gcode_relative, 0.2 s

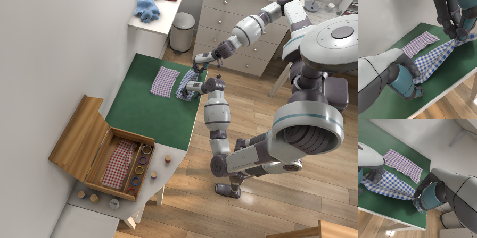R 516 -348 81, 0 1 -100, 100 -5 0, 0, tips 23 53 153, 30 74 153, 6 62 155. L 517 -183 22, 3 -3 -100, -99 12 -3, 37, tips 21 -30 153, 30 -86 155, 6 -89 155. Base. Camera 440 741 1328, 7 -49 -87, -95 -29 9

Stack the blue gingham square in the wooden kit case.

T1 G91 G1 X0.0 Y0.0 Z0.0 A0.0 B0.0 C0.0 S0.6
T2 G91 G1 X-0.6 Y-0.4 Z4.4 A-2.3 B-5.2 C0.1 S36.8
T2 M100 (middle) 0.2 1.2 0.2
